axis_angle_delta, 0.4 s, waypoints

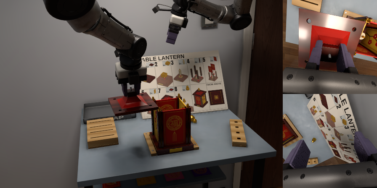R 364 -240 369, 34 -3 -94, 32 -94 14, 94. L 364 155 258, 21 -23 -95, -74 -67 0, 32. Base. Camera -89 939 593, 43 -82 -36, -89 -44 -6

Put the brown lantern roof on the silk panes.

right position: 0.0 0.0 0.0
left position: -6.1 -7.6 0.3; rotation: 0.00 0.01 -1.00 3.2; gripper: 0.1
base: 0.0 0.0 0.0
